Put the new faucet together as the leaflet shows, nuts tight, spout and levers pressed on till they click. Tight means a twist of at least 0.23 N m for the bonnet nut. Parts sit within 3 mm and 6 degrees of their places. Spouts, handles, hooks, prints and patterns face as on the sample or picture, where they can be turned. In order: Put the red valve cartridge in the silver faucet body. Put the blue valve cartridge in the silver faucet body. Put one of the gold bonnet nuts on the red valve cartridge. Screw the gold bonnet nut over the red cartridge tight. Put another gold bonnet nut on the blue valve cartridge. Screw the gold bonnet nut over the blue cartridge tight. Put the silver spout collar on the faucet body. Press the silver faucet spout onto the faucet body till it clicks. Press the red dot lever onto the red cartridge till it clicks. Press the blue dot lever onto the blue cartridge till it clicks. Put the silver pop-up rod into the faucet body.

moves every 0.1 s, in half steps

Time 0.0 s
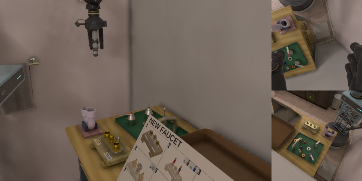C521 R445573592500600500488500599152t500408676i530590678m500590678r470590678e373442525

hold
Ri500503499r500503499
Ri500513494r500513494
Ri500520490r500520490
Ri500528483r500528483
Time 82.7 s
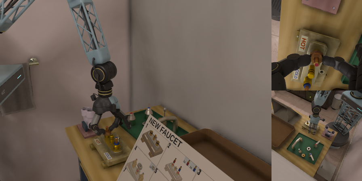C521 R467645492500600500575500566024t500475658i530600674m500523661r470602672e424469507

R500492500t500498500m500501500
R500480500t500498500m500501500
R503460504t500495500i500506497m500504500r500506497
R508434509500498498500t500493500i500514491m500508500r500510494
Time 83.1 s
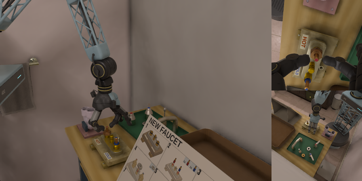C521 R468639492500600500575500566030t500472658i530604673m500525661r470606670e421467508

R526428528499492496500t500490501m500510500r500512493
R552448559498484492500t500489505i500510493m500511504r500511493
R580478586500476488500t500488510i500511491m500511509r500509494
R590494599501472485500t500490513i500511491m500508511r500509493e508518543
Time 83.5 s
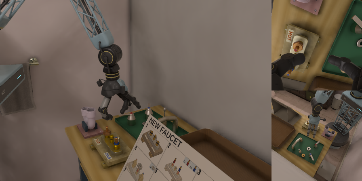C521 R480630506507600500566495575056t500459664i530618663m500539667r470619662e414462514

R590498599501470484500t500490513m500507511e515522536
R588500599502466481500t500491509m500510509e519522523
R590502599504464481500r500502498
R592502596506464480500i500501499
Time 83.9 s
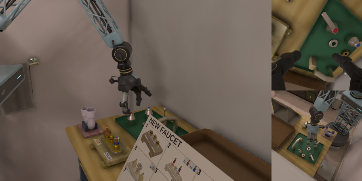C521 R499630526518598505545488589078t500448676i530624658m500550677r470624657e418467520

R592500596508466480500m500502501
R592500596510466480500
R592504594511466482500t500500499
R592510594511468482500t500499500
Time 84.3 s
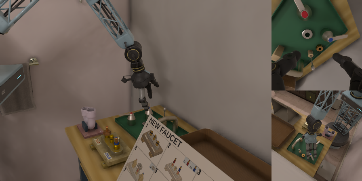C521 R518631546527595516520479596079t500448676i530625657m500551678r470624657e426474518

R579528583510474486500
R556556556508480488500
R532572530506486491500
R514564510
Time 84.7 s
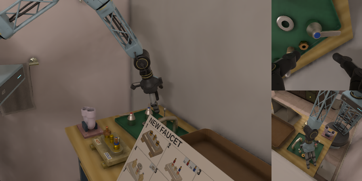C521 R528642557531592523506474596081t500447676i530625657m500551678r470624657e437487515

R502540502504498497500
R498518498
hold
hold
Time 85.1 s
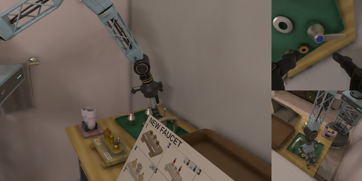C521 R528645557531592524506473596081t500447676i530625657m500551678r470624657e440491513

hold
R500502502
R504504501
R507506503
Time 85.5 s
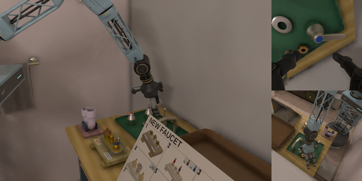C521 R529646557531592524506473596081t500447676i530625657m500551678r470624657e440491513

R507506505
R505506505
R507506505
R507506505
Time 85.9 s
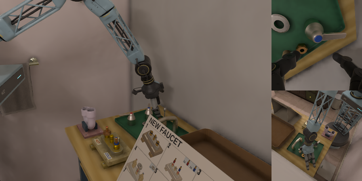C521 R530647558531592524506473596081t500447676i530625657m500551678r470624657e441493514

R507506505
R507506503
R507506503
R507508503
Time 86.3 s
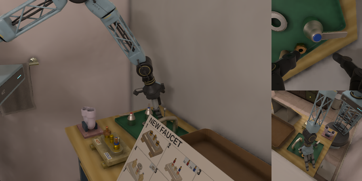C521 R531649559531592524506473596081t500447676i530625657m500551678r470624657e442495515

R507506505
R507506505
R509506502
R506508501
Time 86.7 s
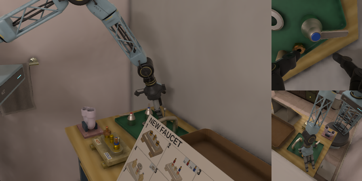C521 R533650560531592524506473596081t500447676i530625657m500551678r470624657e443497516

R504508501e502506510
R500508500
R498510500
R500500500
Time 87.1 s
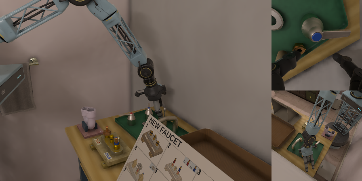C521 R533651560531592524506473596079t500448676i530625657m500551678r470624657e443497517

R498498502
hold
hold
hold
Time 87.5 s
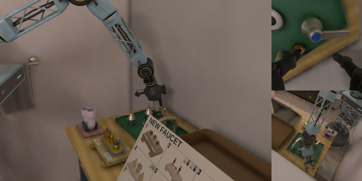C521 R533651560531592524506473596080t500447676i530625657m500551678r470624657e443497517

hold
R498500498
R493502495
R486500492
R480500490
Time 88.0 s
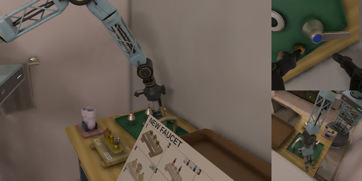C521 R532651559531592524506473596080t500447676i530625657m500551678r470624657e443496516

R479500488
R481500487
R486500490
R489500496
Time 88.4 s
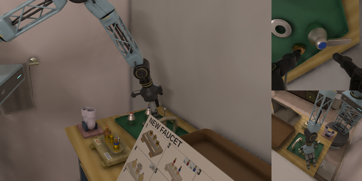C521 R528651557531592524506473596080t500447676i530625657m500551678r470624657e442494514

R493498497
R498494498
R500486500
R500478500
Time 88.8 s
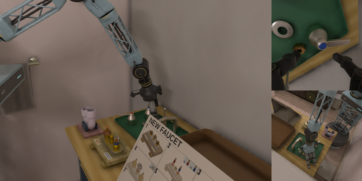C521 R527649557531592524506473596080t500447676i530625657m500551678r470624657e441493513

R500472500
R500468500
R500472500
R500478500
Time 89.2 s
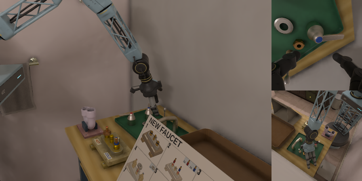C521 R527644557531592524506473596080t500447676i530625657m500551678r470624657e439489513

R500488500
hold
hold
hold
R500494490498502502500t500503500m500497500
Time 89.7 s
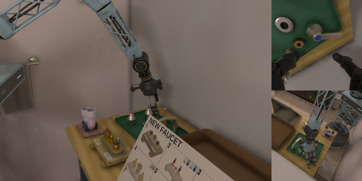C521 R527642557531592524506473596080t500447676i530625657m500551678r470624657e438488513

R502490479497508505500t500507496m500493496
R504492467490520514500t500510491m500490491e488498543
R505502460484532523500t500511485m500489486e490514575
R508520466482542534500t500511485m500490486e499542600
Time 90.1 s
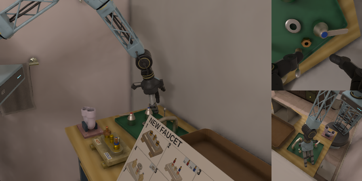C521 R528641551525596515520479596059t500457669i530625657m500540669r470624657e436488521

R508538478481548538500t500510489m500490490e513574601
R506552489484546536500m500496495e525590579
R505558495488538531500t500504498m500497499
R501550496493522518500t500503500m500496500
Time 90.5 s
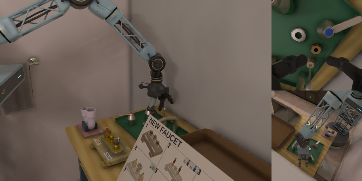C521 R528650547503600501552498585040t500468657i530625657m500532660r470624657e440504536

R500540498t500500504m500499500
R500522500500500500500t500496505i500497502m500493498r500497503
R500508500t500501500i500500499m500499500r500501500
Ri500501499
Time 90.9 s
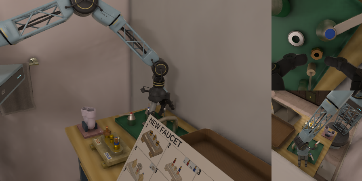C521 R528656547500600500555500584037t500467660i530623658m500527659r470624658e443509537

Rt500503498r500501499
hold
hold
R500506500500506500500r500503497
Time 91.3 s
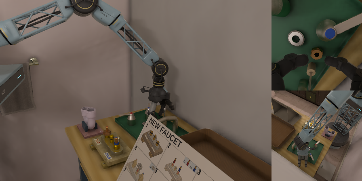C521 R528656547500600500554500584035t500469658i530625656m500528660r470622659e443509537

R500512500500514500500
R500518500500522500500
R500520500500524500500
R498520498500518500500
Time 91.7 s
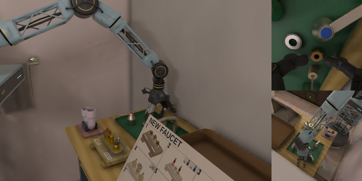C521 R528659547500600500565500576035t500469658i530625656m500528660r470622659e443512539

R500520500
R500512500500502500500
hold
hold
Rt500502500m500499500r500502498
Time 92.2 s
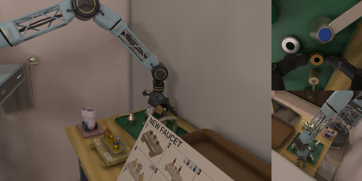C521 R528662547500600500568500573035t500469658i530625656m500528660r470622659e444514539

Rt500505500m500495500
Rt500508500m500492500
Rt500511500m500489500r500503497
Rt500500499i500499501m500499499r500503497
